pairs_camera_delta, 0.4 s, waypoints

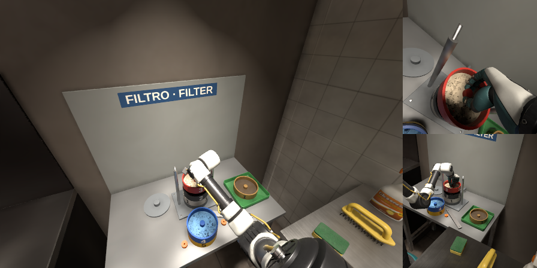R -29 234 799, 1 86 51, -48 -45 75, 16, tips 15 30 124, 24 61 125, 6 61 126, -10 42 56, -22 42 51. Base. Camera 790, 0 -85 -52

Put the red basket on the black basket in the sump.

position x=-1 y=+5 z=+6 rotation rx=+0.4 ry=-0.2 rz=+0.0 grip=-15 thumb thumb_x=+1 thumb_y=+16 thumb_z=-5 index index_x=-1 index_y=-7 index_z=-2 middle middle_x=-1 middle_y=-8 middle_z=-4 ring ring_x=+0 ring_y=+0 ring_z=+0 little little_x=+1 little_y=-1 little_z=+1 | base forward=+0 left=+0 turn_left=+0.0
